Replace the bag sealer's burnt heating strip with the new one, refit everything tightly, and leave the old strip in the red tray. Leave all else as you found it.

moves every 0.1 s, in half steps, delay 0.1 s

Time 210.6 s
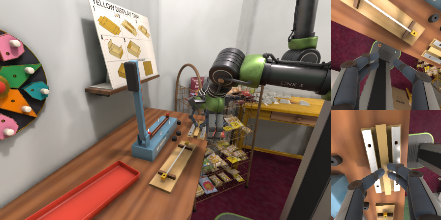C520 R545585434503600499594497465007t500488645i512512646m488512646e643505428 L541563371500600500502500600030t500524645i512477646m488477646e613502308

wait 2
R502498499
R502494499
R502488499
R502482499
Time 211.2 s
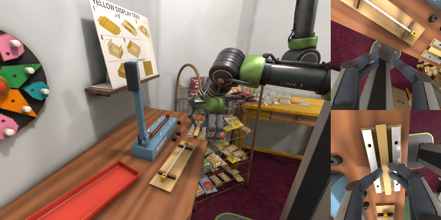C520 R545585434503600499594497465012t500485645i512513647m488514647e643505428 L541563371500600500502500600030t500524645i512477646m488477646e613502308

R502478499
R502472499
R502472499
hold
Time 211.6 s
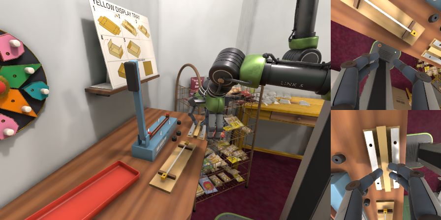C520 R545582434503600499594497465012t500485645i512513647m488514647e644505428 L541563371500600500502500600030t500524645i512477646m488477646e613502308

hold
hold
R500498500
hold
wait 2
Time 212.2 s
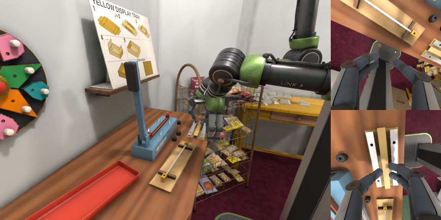C520 R545579434503600499594497465012t500485645i512513647m488514647e645505428 L541563371500600500502500600030t500524645i512477646m488477646e613502308

hold
R499500498
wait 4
Rt500494503i500506502m500506502
Rt500477506i500524505m500524505
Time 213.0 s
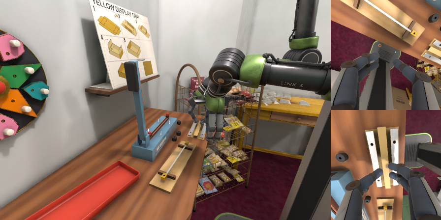C520 R545579434503600499594497465012t500485645i512513647m488514647e644505428 L541563371500600500502500600030t500524645i512477646m488477646e613502308

Rt500460505i500541504m500542504
Rt500450498i500552498m500547499
Rt500461495i500540495m500540495
Rt500476495i500525495
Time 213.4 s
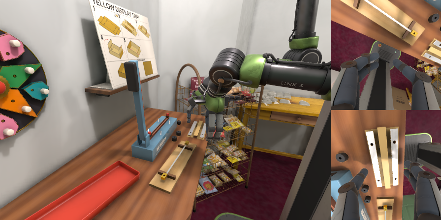C520 R545579434503600499594497465099t500441650i512558651m488556651e644505428 L541563371500600500502500600030t500524645i512477646m488477646e613502308

Rt500490497i500510497
hold
Rt500501499i500498499m500499499 Lt500504500i500497500m500496500
Rt500510500i500490500m500489500 L497502505502516501500t500512500i500488500m500488500
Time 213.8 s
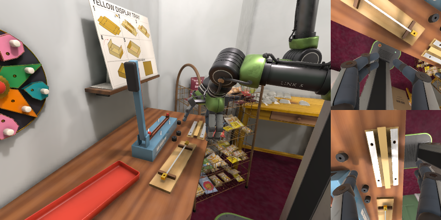C520 R545579434503600499594497465126t500426646i512573647m488573647e644505428 L541563371500600500502500600030t500524645i512477646m488477646e613502308

Rt500512500i500489500m500488500 L493504511503534503500t500520500i500480500m500480500
Rt500511500i500489500m500489500 L484508517506562507500t500525500i500474500m500475500
Rt500511499i500490499m500489499 L480510523510582512500t500525500i500474500m500474500
Rt500511500i500490500m500489500 L475512528511596517500m500482500
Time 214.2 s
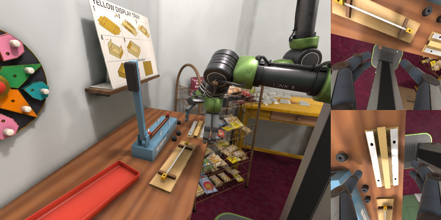C520 R545579434503600499594497465105t500438646i512561647m488560647e644505428 L539564373498600502525498597073t500546645i512456647m488456647e610503310

Rt500511500i500489500m500488500 L474512531513602521500
Rt500512500i500488500m500488498 L474512533512604526500
Rt500511496i500489497m500488494 L474512533509604529500
Rt500511491i500489491m500488488 L474512533505604532500
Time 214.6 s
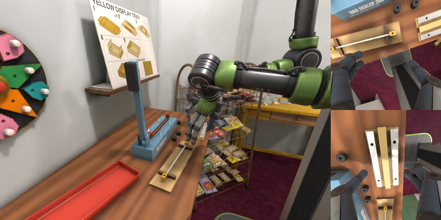C520 R545579434503600499594497465077t500452646i512547647m488545646e644505428 L534567379489599513576500565099t500559645i512442647m488442647e602506315

Rt500513485i500488486m500487486 L474510533502604535500
Rt500512487i500488487m500489490 L476508532498604536500
Rt500511492i500489492m500489495 L476506532494602537500
Rt500511497i500490496m500490498 L474502533492602536500
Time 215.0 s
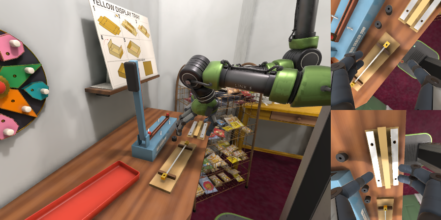C520 R545579434503600499594497465046t500467631i512532633m488530632e644505428 L529568385480595523598518510099t500559645i512442647m488442647e594507319

Rt500510499i500491499m500494499 L474500531487602535500
R502498499t500506499i500494499m500494499 L474496531484602536500
Rt500506500i500495500m500495500 L474494531481600535500
Rt500501500i500499500m500499500 L472490531479600533500
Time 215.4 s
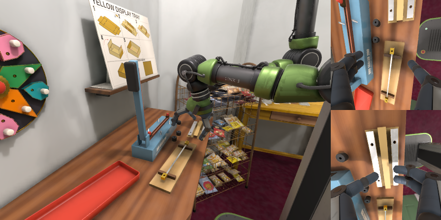C520 R545579434503600499594497465028t500477629i512522631m488522630e644505428 L524569390476592530580536452099t500559645i512442647m488442647e588507323

Rt500503499i500498499m500499499 L470488532476602532500
R498498501500504500500t500501500i500499500m500499500 L470486532476602530500
R493496504500510500500t500503499i500498500m500498500 L468482532473602529500
R488494508502516499500t500504498i500497499m500496499 L468482532472602525500
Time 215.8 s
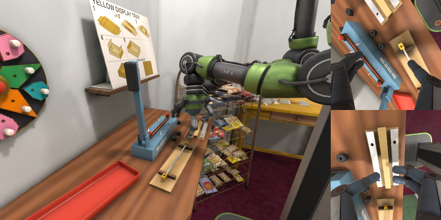C520 R545579434503600498593496464023t500480629i512520630m488520630e644505428 L519567396478592532530537412099t500559645i512442647m488442647e583507328

R484492509502520499500t500500501i500499500m500500501 L464480534471602523500
R474490510500524500500t500499501i500499500m500500501 L463480532473604521500
R466488512500528500500 L462480532476604518500
R456484513500530500500 L463482530477606515500
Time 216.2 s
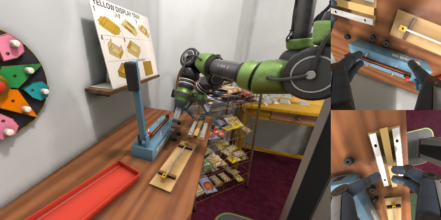C520 R541578436503600498588496453020t500481629i512519630m488518631e641506428 L512564402484595528469523408099t500559645i512442647m488442647e580507333

R450482513499530498500 L461484530481606514500
R445480510499528498500 L463490530485606513500
R442482509499524496500 L463494530489608512500
R442482507499520498500 L465504531495608512500
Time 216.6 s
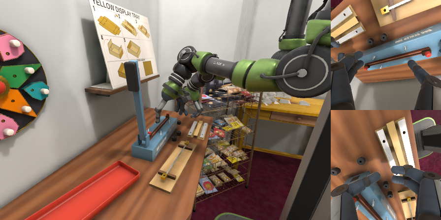C520 R532575438504600497579495438021t500481629i512519630m488518631e631507428 L506562407494597525419510442099t500559645i512442647m488442647e578506336

R442482507499516496500 L467512529501608510500
R442484507499514496500 L471526527507606510500
R439484506499512496500 L472536525513602509500
R440486501499510498500 L478548519513580509500
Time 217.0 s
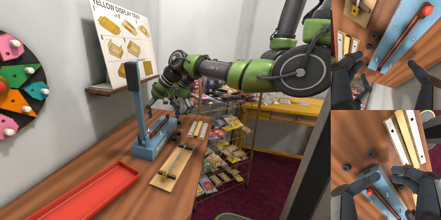C520 R522573440506600496572493431021t500481629i512519630m488518631e619507428 L500564413506597525400505503099t500559645i512442647m488442647e575506336

R441488499499506498500 L484554511512552507500
R446488495497500497500 L493544504508526506500
R452488491497496497500 L500524500505512503500
R461490489495492497500 L502508499
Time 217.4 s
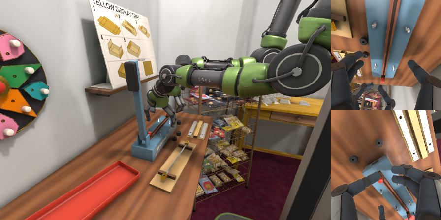C520 R512571439508600494570491429021t500481629i512519630m488518631e608506428 L497573415510595528406500533099t500559645i512442647m488442647e573506337

R469492486496492499500
R476492488496492499500
R480494489498492499500
R488494493498494501500
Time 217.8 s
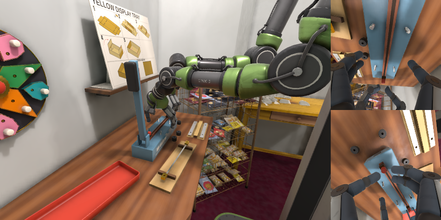C520 R506569437509599492573488433021t500481629i512519630m488518631e601504429 L498573415511595529406500534099t500559645i512442647m488442647e573506337

hold
hold
hold
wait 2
R502510499 L506510505
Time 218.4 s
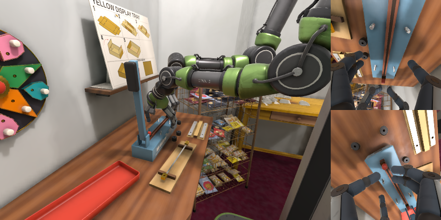C520 R505569437509599492574488434021t500481629i512519630m488518631e599504429 L498573415511595529406500534099t500559645i512442647m488442647e573506337

R502522499 L507520510
R502530499 L508528512
R504530499 L508528512
R504526499 L504526507
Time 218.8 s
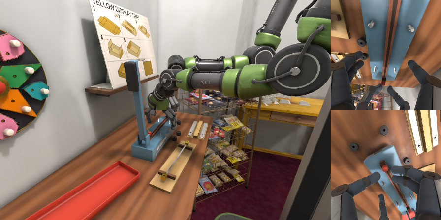C520 R505572437509599492574488434021t500481629i512519630m488518631e599504429 L498576416511595529406500534099t500559645i512442647m488442647e572505337

R502522499 L503520503
R502516499 L502514499
R502510499 L502508499
R502504499
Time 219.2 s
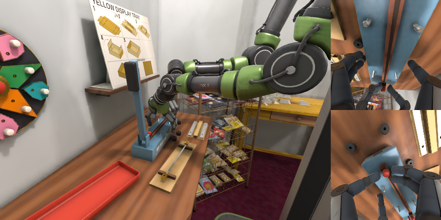C520 R505576437509599492574488434021t500481629i512519630m488518631e599504429 L499580417511595529406500534099t500559645i512442647m488442647e571505338

hold
hold
Rt500504500i500496500m500495499 Lt500495501i500504500m500504500
R499498498t500505500i500495500m500494499 Lt500494501m500505500
Rt500505500 Lt500494500i500505500m500505500
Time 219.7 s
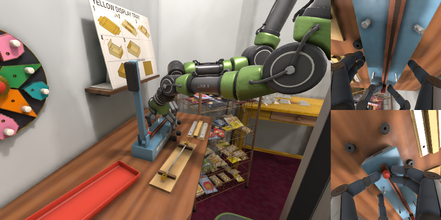C520 R505577437509599492574488434020t500481630i512518630m488518631e598504429 L499581417511595529406500534098t500558645i512442647m488443647e571505339

Rt500505500i500495500m500495500 Lt500496500i500505500m500505500
Rt500505500i500495500m500495500 Lt500496500i500505500m500505500
Rt500505500i500501500 L502500499t500495500i500505500m500505500
Rt500501500i500501500m500495500 L502502499t500501500i500505500m500505500
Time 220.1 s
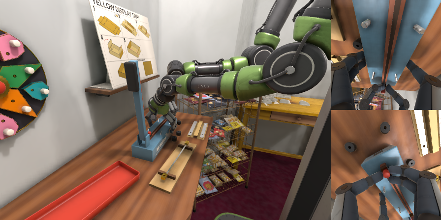C520 R505577437509599492574488434008t500488630i512513631m488511630e598504428 L499581417511595529406500534086t500552646i512448647m488449647e571505339

Rm500495500 L504506499t500501500i500505500m500505500
R502496499t500499499m500495500 L503510497t500499500i500501500m500501500
R500494500t500507496i500495498m500497498 L503512497t500483499i500510500m500510500
R500490500t500512493i500491496m500495496 Lt500467496i500520499m500521499
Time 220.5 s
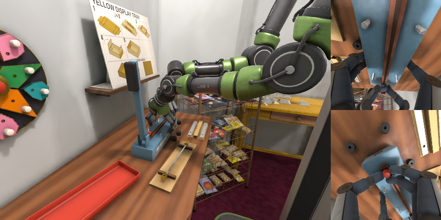C520 R505577437509599492574488434005t500488630i512515631m488506631e598504428 L499582417511595529406500534084t500553646i512452647m488452646e571505339

R500490500 Lt500458491i500530496m500530496
R500490500t500510494i500490495m500496497 Lt500461492m500531496
Rt500510493i500487493m500496497 Lt500460491i500533495m500533495
Rt500512491i500485491m500494496
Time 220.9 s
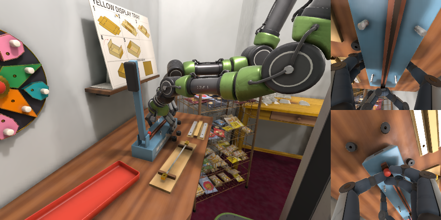C520 R505576437509599492574488434000t500493628i512514632m488502627e598504429 L499582418511595529406500535079t500548645i512452646m488452646e571505339

Rt500513490i500484490m500493496
Rt500515488i500482488m500493495
Rt500517486i500480486m500492494
R499490498
R499486498t500518486i500479486m500491494 L505506496
R501484498t500517487
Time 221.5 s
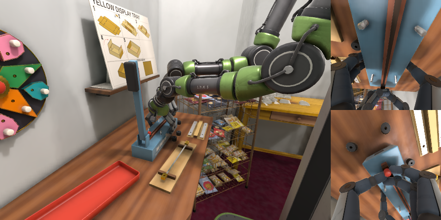C520 R504576437509599492574488434000t500494627i512515632m488500626e598504429 L499582418511595529406500535079t500548645i512452646m488452646e571505339

Ri500478486
Ri500477485
L505506496
hold
